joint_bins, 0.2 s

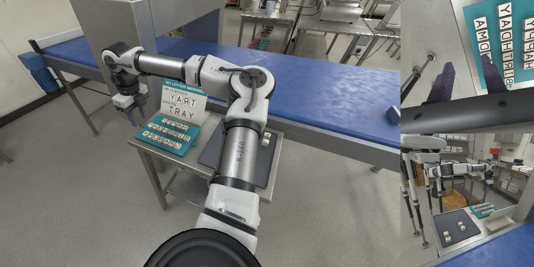R joints 22 108 -88 94 -72 90 7, 713 242 151, 0 1 -100, 91 -42 0, 40. Torso joints 606. Base. Head 2 46. Camera 251 2 559, 70 2 -72, 3 -100 0

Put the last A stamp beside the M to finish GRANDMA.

done
